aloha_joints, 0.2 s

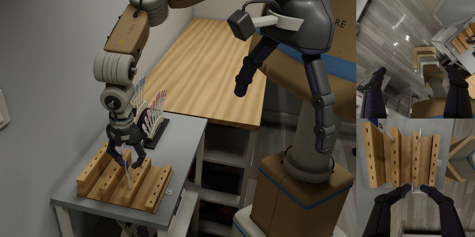R joints 76 17 -115 61 -65 2 3, 413 -265 138, -8 -9 -99, -71 71 0, 19, tips 0 -18 146, 0 17 146. L joints 135 18 -108 96 -83 42 -106, 369 179 536, 0 0 -100, 0 -100 0, 126, tips 0 75 146, 0 -74 147. Torso joints 722. Base. Camera 672 441 770, -43 -72 -54, -87 50 2
[2.353, 0.315, -1.883, 1.683, -1.457, 0.724, -1.851, 1.00, 0.000, 0.075, 0.146, 0.000, -0.074, 0.147, 1.326, 0.289, -2.015, 1.058, -1.128, 0.032, 0.046, 0.15, 0.000, -0.018, 0.146, 0.000, 0.017, 0.146, 0.722, 0.000, 0.000, 0.000]

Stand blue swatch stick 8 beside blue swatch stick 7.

[2.353, 0.315, -1.883, 1.683, -1.457, 0.724, -1.851, 1.00, 0.000, 0.075, 0.146, 0.000, -0.074, 0.147, 1.327, 0.297, -2.013, 1.070, -1.128, 0.027, 0.048, 0.15, 0.000, -0.018, 0.146, 0.000, 0.018, 0.147, 0.722, 0.000, 0.000, 0.000]
